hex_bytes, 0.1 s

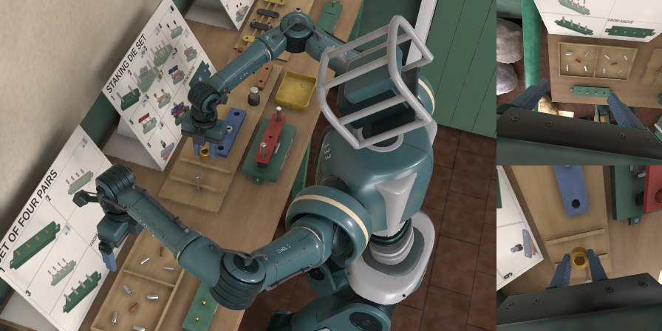R -82 1512 1285, 0 100 0, 95 0 -31, 30. L -226 1326 869, 0 100 0, 46 0 89, 110. Base. Camera 1608, 2 77 63, 100 -2 0

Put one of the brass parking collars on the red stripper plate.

86E8E6790800800800FFF800800800800800800000800800800
